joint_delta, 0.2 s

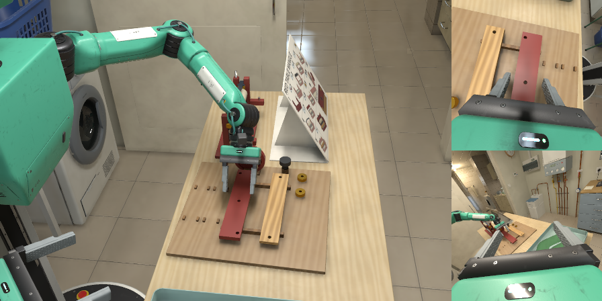R joints -5 47 51 125 -68 75 -20, 429 -427 445, 69 71 -16, 70 -70 -11, 110. L joints 74 50 -97 97 -71 49 -61, 566 168 82, -3 -59 -81, -100 6 0, 68. Torso joints 707. Base. Camera 737 -846 984, -15 79 -60, 99 14 -7

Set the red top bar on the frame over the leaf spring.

L473484496472493488483500 B500500500
